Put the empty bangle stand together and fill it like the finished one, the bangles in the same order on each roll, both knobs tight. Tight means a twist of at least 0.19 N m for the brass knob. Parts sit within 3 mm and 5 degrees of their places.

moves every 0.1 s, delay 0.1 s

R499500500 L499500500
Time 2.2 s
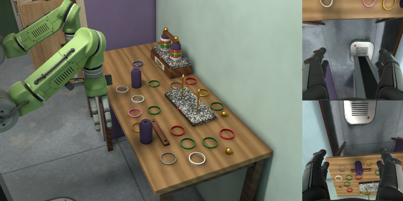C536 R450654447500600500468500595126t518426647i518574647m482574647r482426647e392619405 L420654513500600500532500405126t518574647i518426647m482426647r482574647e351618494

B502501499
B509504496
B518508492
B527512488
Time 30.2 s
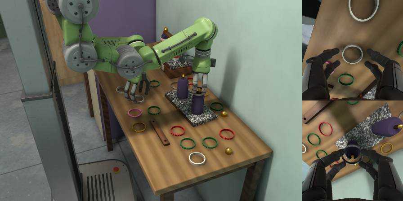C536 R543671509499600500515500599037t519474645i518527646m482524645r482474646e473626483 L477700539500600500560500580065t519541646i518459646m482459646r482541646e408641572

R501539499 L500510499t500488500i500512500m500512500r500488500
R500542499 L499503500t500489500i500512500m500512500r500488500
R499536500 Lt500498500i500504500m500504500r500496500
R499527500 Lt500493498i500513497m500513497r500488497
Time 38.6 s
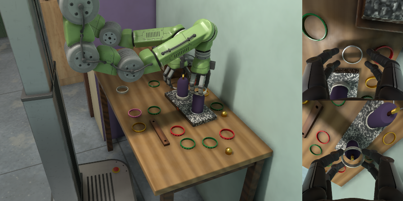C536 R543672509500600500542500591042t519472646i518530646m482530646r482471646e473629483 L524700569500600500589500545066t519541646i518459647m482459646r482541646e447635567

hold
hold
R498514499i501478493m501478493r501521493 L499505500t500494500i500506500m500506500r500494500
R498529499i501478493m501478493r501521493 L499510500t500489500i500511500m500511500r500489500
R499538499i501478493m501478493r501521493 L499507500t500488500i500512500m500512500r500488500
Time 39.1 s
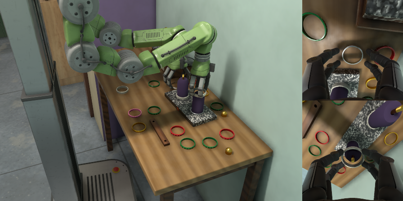C536 R543676509500600500542500591042t519471646i518530646m482530646r482471646e473630483 L524702569500600500590500545061t519538646i518461647m482461647r482539646e447635567

R499539500i501478493m501478494r501521494 Lt500488500i500512500m500512500r500488500
R499532500i501478493m501478494r501521494 Lt500498500i500501500m500501500r500499500
R499523500i501478493m501478494r501521494 Lt500495499i500509498m500509498r500492498
R499512500i501478493m501478493r501521493 Lt499489496i500518494m500519494r500483495
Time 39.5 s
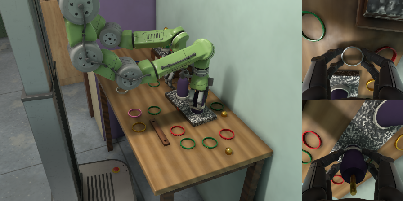C536 R543692509499600500542500591042t519471646i518530646m482530646r482471646e471636482 L524703569500600500589500545046t519530647i518468647m482468647r482531647e447635567

Ri501478493m501478493r501521493 Lt499484495i500523492m500524492r500478493
Ri501478493m501478494r501521494 Li500521493m500522493
Ri501478493m501478494r501521494 Lt500492498i500516496m500516496r500484496
Ri501478493m501478494r501521494 Lt500491497i500517495m500517495r500483495
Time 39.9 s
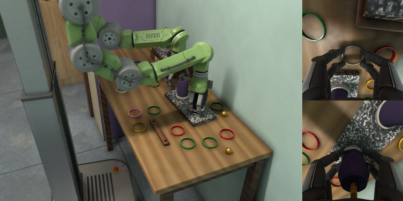C536 R543694509500600500542500591042t519471646i518530646m482530646r482471646e471638482 L524702569500600500589500545036t519525645i518473645m482473645r482527646e447635567

Ri501478493m501478494r501521494 Lt500490497i500518495m500518495r500481494
Rt500512497i501483496m501483496r501516496 L499500500
R499499500t500504499i500494499m500494499r500506499 L498487500
R499498500t500499500i500501500m500501500r500499500 L499470498
R498497500t500499500i500501500m500501500r500499500e501498500 L501457490500499500500e504492498
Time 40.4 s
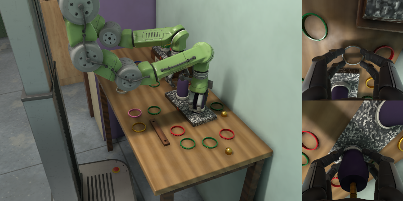C536 R543694509500600500542500591044t519470646i518531646m482531646r482470646e471638482 L524698569500600500589500545035t519525645i518474645m482474645r482527646e447635567

R498493499t500498500i500501500m500501500r500499500e502496501 L501453481500498500500
R499481499t500498500i500502500m500502500r500498500 L503453474500498500500
R500466499t500494500i500505500m500505500r500494500 L504455470
R499455500t500489500i500511500m500511500r500488500 L504457468500498501500
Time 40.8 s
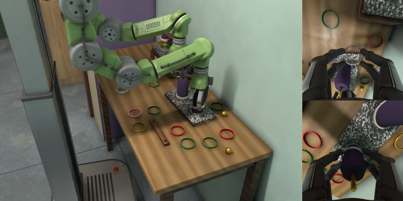C536 R543688509500600501542499591049t519468646i518533646m482533646r482468647e471636482 L526679560500600501588499547035t519525645i518474645m482474646r482527646e449630565

R498450498t500492500i500508500m500508500r500491500 L504459466
R494456486 L504473461499498500500
R490469471m500501500r500499500 L505489458499498500500
R486492461 L503507470
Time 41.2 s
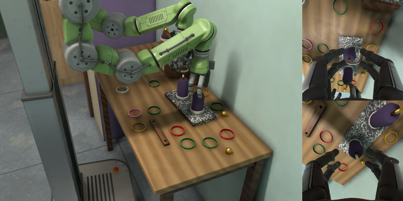C536 R542668505501600501542499591066t519459646i518541646m482541646r482459647e471629481 L528665544500600500587500549035t519525645i518474645m482474646r482527646e454622560

R485513457e480502484 L501519486500499500500
R485527458e478507486 L500515496
R486534461 L499505501
R486536463
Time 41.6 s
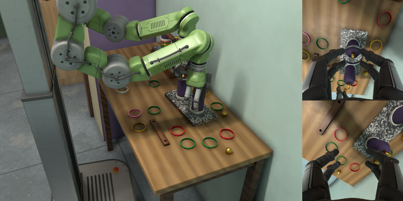C536 R536675486500600501542499591066t519459646i518541646m482541646r482459647e463630475 L529670538500600501586500550035t519525645i518474645m482474646r482527646e456624557

R486535463499500500500
R486535462
R487535464
R490532473
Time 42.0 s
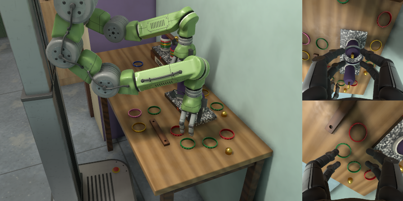C536 R530691469500600501542499591066t519459646i518541646m482541646r482459647e455637471 L529670538500600500586500550035t519525645i518474645m482474646r482527646e456624557

R494525484
R496514493
hold
hold
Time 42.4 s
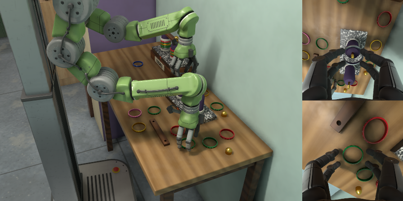C536 R528701463500600501542499591066t519459646i518541646m482541646r482459647e452640469 L529670538500600500586500550035t519525645i518474645m482474646r482527646e456625557

hold
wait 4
R499499501
hold
hold
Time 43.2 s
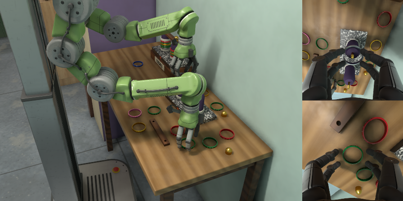C536 R528700463500600500542500591066t519459646i518541646m482541646r482459647e451640469 L529670538500600500586500550035t519525645i518474645m482474646r482527646e456624557

hold
R499504501t500506500i500494500m500494500r500506500 L498514500
R499509501t500511500i500489500m500489500r500511500 L497530500
Rt500512500i500488500m500488500r500512500 L498539501
Rt500512500i500488500m500488500r500512500 L499540501
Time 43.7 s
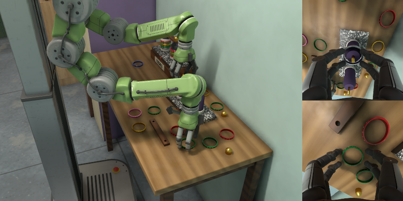C536 R528703463500600500542500591056t519464647i518537647m482537646r482463647e451640470 L529677538500600501586500550035t519525645i518474645m482474646r482527646e455628557

Rt500504500i500496500m500496500r500504500 L498535500
R499500500t500505498i500492498m500491498r500508498 L498525500
Rt500511496i500483495m500482495r500517495 L498513500
Rt499516495i500477493m500476493r500523493
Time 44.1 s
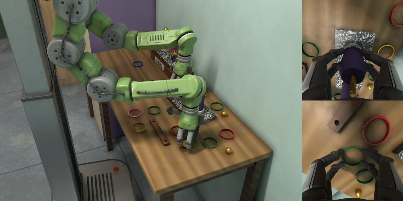C536 R529703463500600500542500591044t519470647i518530647m482531647r482470647e451641470 L529692538500600500586500550035t519525645i518474645m482474646r482527646e454633557

Rt499513496i500481494m500479494r500520494 L499501500
Rt499506499i500488497m500488497r500513497
Rt500507498i500487496m500487496r500514496 L499500500
Rt500508498i500485496m500485496r500516496
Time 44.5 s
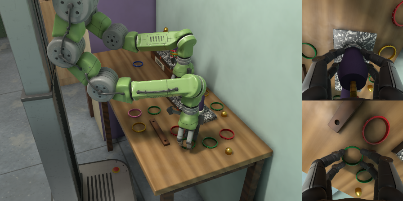C536 R529702463500600500542500591035t519475645i518526646m482526646r482473646e452640469 L529693538500600500586500550035t519525645i518474645m482474646r482527646e454633557

R498500501t500509497i500484495m500484495r500517495 Lr500481494
R498486501500499500500t499510497i500483494m500483494r500519494 L499499500t499496499i500510497m500510497r500488497
R499471504500498500500i500482494m500482494 Lt499507501i500496500m500496500r500503500
R500462516500497500500 L499497500t499515501i500486501m500486501r500513501
R499462530500496500500 L499493500t500516501i500484501m500483501r500515501
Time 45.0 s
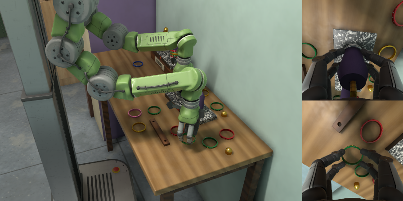C536 R529694465500600500540500592035t519475645i518526646m482526645r482473646e452639470 L529693538500600500586500550039t518528646i518473645m482473645r482528646e454633557

R500466540500495500500 L499482501m500487501r500512501
R500471545500495501500 L499469501t500504500i500495500m500495500r500505500
R500474547500495501500 L499457501
R500474548501495500500 L498453502
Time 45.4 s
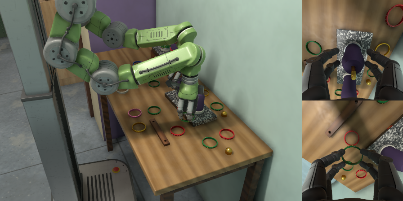C536 R529680482500600499533501594035t519475645i518526646m482526645r482473646e453635472 L529683538500600500586500550067t518542646i518459646m482459647r482542647e454631557

R500476548501495500500 L489466511
R500479549501495500500 L480483521
R500482550501496500500 L474504529
R500484552501496500500 L472520533
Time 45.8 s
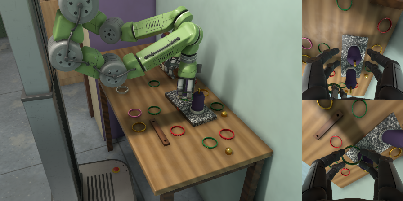C536 R529670504500600500526500597035t519475645i518526646m482526645r482473646e459630477 L523671544501600500586499550067t518542646i518459646m482459646r482542647e451627559

R500486553501495500500e518486520 L470528534
R501488551500495500500e517485522 L471529532
R501491551501495500500e517488524 L471529531
R500497548501495500500e515495524 L470529532e483508504
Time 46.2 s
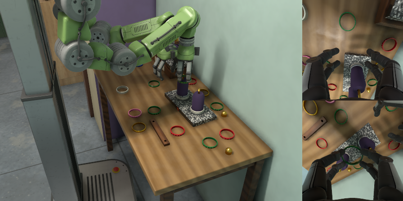C536 R529665527500600499519501598035t519475645i518526646m482526645r482473646e466625486 L510683559500600500586500550067t518542646i518459646m482459646r482542647e436633565

R500510531501496500500e508498513 L471527532e469509505
R500520513501497500500 L471527530
R499515502 L478525522
R500505499e500511500 L487521512e493502500
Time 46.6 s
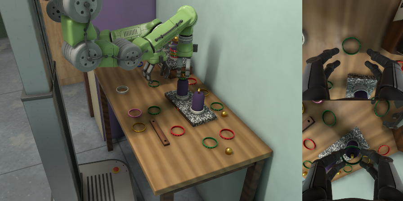C536 R529670539499600499514501599035t519475645i518526646m482526645r482473646e470623493 L498696572500600500586500550067t518542646i518459646m482459646r482542647e422638567

R500501498 L494513505
hold
hold
hold
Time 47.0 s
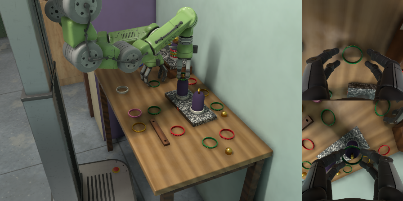C536 R529670539499600500513500599035t519475645i518526646m482526645r482473646e470626493 L496700574500600500586500550067t518542646i518459646m482459646r482542647e419639567

hold
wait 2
R499500498
hold
hold
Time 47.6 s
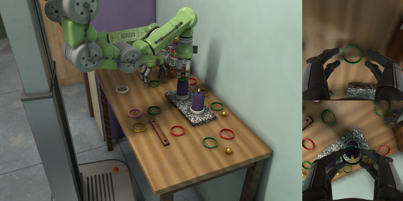C536 R529670538499600500513500599035t519475645i518526646m482526645r482473646e470626493 L496700574500600500586500550067t518542646i518459646m482459646r482542647e419639567

hold
R500513500 L500505499t500494500i500506500m500506500r500494500
R500528501 L500509499t500489500i500511500m500511500r500489500
R500536501 L500506499t500488500i500512500m500512500r500488500
R500537500 Lt500488500i500512500m500512500r500488500
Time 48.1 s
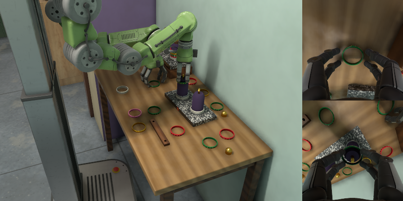C536 R529677539499600500513500599035t519475645i518526646m482526645r482473646e470629493 L496703574500600500586500550057t518536646i518463646m482464647r482537647e419639567

R499532499 Lt500495500i500504500m500504500r500495500
R499522500 Lt500495499i500508498m500508498r500492498
R499512500 Lt500489497i500517495m500518495r500484495
L499501500t500485495i500523492m500524492r500478492
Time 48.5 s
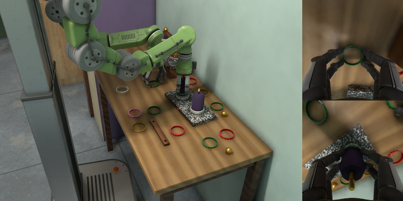C536 R529690539499600500514500599036t519474645i518526645m482526645r482473646e469634492 L496703574500600500586500550045t518530647i518469647m482469647r482530647e419639567

Li500522493m500522493r500479493
Lt500491498i500513497m500512497r500488497
Li500513497m500512497r500487497
Lt500493498i500515496m500513496r500485496
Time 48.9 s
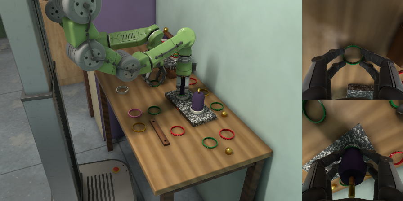C536 R529691539499600500514500599036t519474645i518526645m482526645r482473646e468635492 L496702574500600500586499550037t519526645i518473645m482475645r482527646e419639567

Lt500492498i500516496m500515496r500484496
Lt500491497i500518495m500516495r500482495
R500500500
R501500501
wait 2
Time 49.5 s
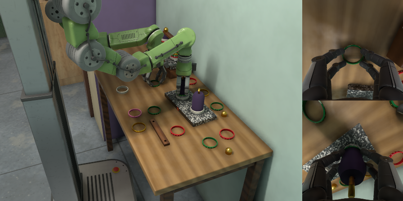C536 R529691539499600500514500599036t519474645i518526645m482525645r482473646e469635492 L496702574500600501586499550037t519526645i518473645m482476645r482527646e420639567

R500499500
R500498500t499505498i500490497m500490497r500512496
R500497500t499493501i500504501m500505501r500498500
R500494500t500485501i500514501m500515501r500487500
R500482500t500484501i500516501m500517501r500485501
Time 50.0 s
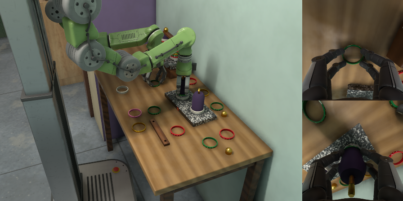C536 R529691539499600500513500599040t518471646i518527646m482527646r482472646e469635492 L496702574500600501586499550037t519526645i518473645m482476645r482526646e420639567

R499470500 L498501500
R499459500t500497500i500505500m500505500r500495500 L498487499
R499455497 L500471497
R496461485 L509461489
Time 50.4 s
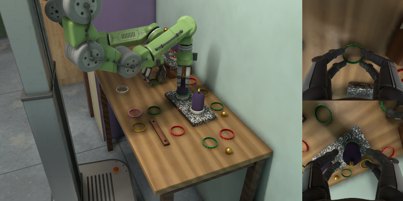C536 R530676539500600500513500599067t519458646i518541647m482541646r482459647e469631493 L496698574500600500586500550037t519526645i518473646m482476645r482526646e419639567

R493474470 L517460479
R492494460 L524463471
R492513455 L528467467
R492524455 L529469467
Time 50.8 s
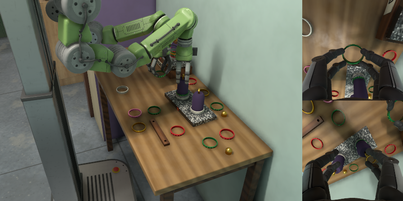C536 R527669526500600501513499599066t519458646i518541647m482541647r482459646e466627487 L505682565500600501586500550037t519526645i518473646m482476645r482526646e427634567

R492527457 L529469468499499500500
R492528459e478511482 L528470468
R491527459 L528471467
R491527459 L529479465
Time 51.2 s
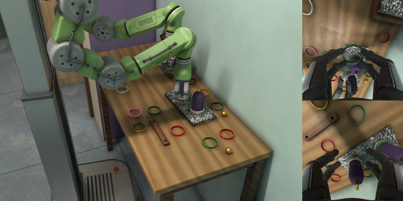C536 R524680507499600501513499599066t519458646i518541647m482541647r482459646e456633478 L518668550500600500586500551037t519526645i518473646m482476645r482526646e443627563

R491528459 L529491466
R492528459 L520507477
R493527462 L508519490
R493524473499500499500 L501515498
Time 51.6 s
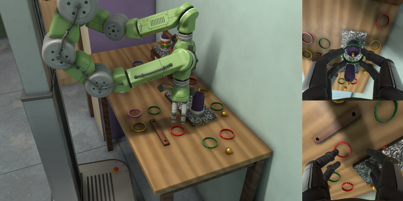C536 R521693488499600501513499599066t519458646i518541647m482541647r482459646e447638472 L529668538499600500586501551037t519526645i518473646m482476645r482526646e456622557

R495520484
R497511493 L498500502
hold
hold
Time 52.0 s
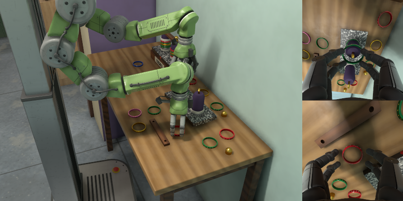C536 R520700482500600500513500599066t519458646i518541647m482541647r482459646e444640471 L529670538500600500586500551037t519526645i518473646m482476645r482526646e456625557

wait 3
L499500501
hold
L499499501
hold
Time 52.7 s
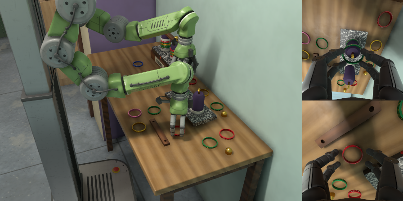C536 R520700482500600500513500599066t519458646i518541647m482541647r482459646e444640471 L529670538500600500586500551037t519526645i518473646m482476645r482526646e456625557

hold
R499505500t500503500i500497500m500497500r500503500 L498512499
R498509501t500509500i500492500m500492500r500508500 L498526498
R498506501t500512500i500488500m500488500r500512500 L499533498
Rt500512500i500488500m500488500r500512500 L500534499
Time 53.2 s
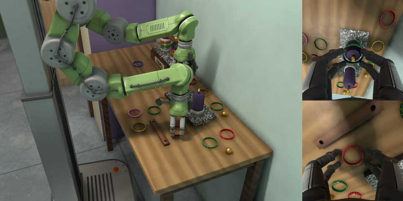C536 R520702482500600500513500599060t519462646i518538647m482539647r482461646e444641471 L529676538500600500586500551037t519526645i518473646m482476645r482526646e456627557

R499500500t500512500i500488500m500488500r500512500 L498529500
Rt500502499i500496499m500496499r500503499 L498520500
R499500500t500507497i500487496m500487496r500512496 L498511500
Rt500513495i500478493m500478493r500521493
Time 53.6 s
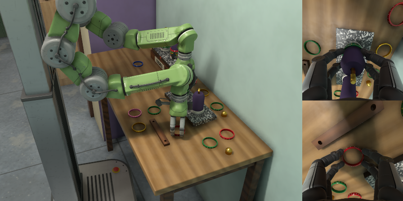C536 R520703482500600500513500599044t519471647i518531647m482531647r482469647e443641471 L529688538500600500586500551037t519526645i518473646m482476645r482526646e455632557

Rt500516495i500477493m500478493r500523493
Rt500513497i500482495m500482495r500519495 L499500500
Rt500508498i500485496m500486496r500516496
Rt499509498i500484495m500485496r500518495
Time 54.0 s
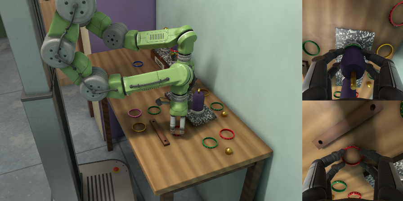C536 R520702482500600500513500599035t519475645i518527646m482526645r482472646e444641471 L529689538500600500586500551037t519526645i518473646m482476645r482526646e455632557

Ri500482495m500483495r500519495 Lt499489497i500519494m500515495r500482494
Rt499510497i500481494m500482494r500520494 Lt499495499i500511497m500508498r500489497
R499500500 L499499500t499506501i500497500m500493501r500504500
R499486500 L499498500t499514501i500487501m500483501r500514501
R500469502 L499494500t500515501i500485501m500481501r500516501
R507457509 L499479500m500487501
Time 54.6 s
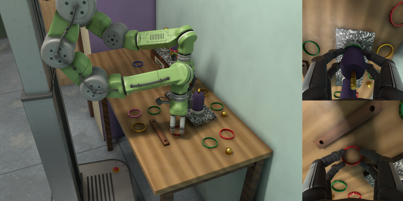C536 R520700482500600500513500599035t519475645i518526646m482525645r482472646e444640471 L529689538500600500586500551046t518532646i518470646m482471646r482530646e455632557

R514454518 L499465500500499500500i500495500r500505500
R520454524 L501454501500495500500t500501500m500499500
R523457528 L505451504500489500500
R525459528 L520462512500482501500t500499500
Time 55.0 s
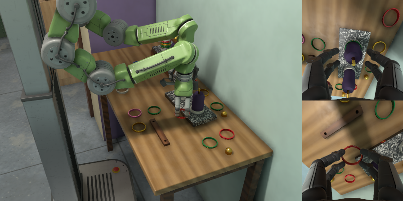C536 R526681489500600500513500599035t519475645i518526646m482525645r482472646e452634473 L529675538500600500584500554067t519542646i518459647m482459647r482542647e456628557

R525461529 L535478519501476501500
R528473533 L538503521501474500500
R530487534 L535525519500474500500
R520506524e522497512 L527540515500474499500e515503503
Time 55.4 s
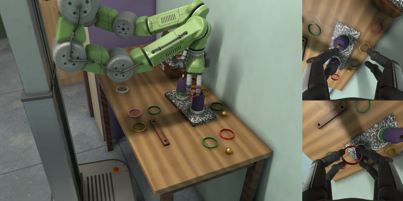C536 R537665502500600500513500599035t519475645i518526646m482525645r482472646e467625480 L542666545499600500562500578066t519541646i518459647m482459647r482542647e468621558

R508519511 L520547512500474499500
R500516503 L515550509500473499500
L513549507500474498500
L509543505500478498500
